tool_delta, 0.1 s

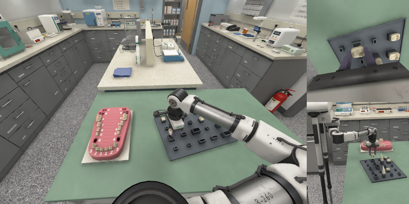R 98 523 354, 0 100 0, -24 0 97, 37. Base. Head -3 42. Camera 608, 0 67 74, 100 0 0

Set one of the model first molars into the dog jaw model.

R516517457500500520490 E500500
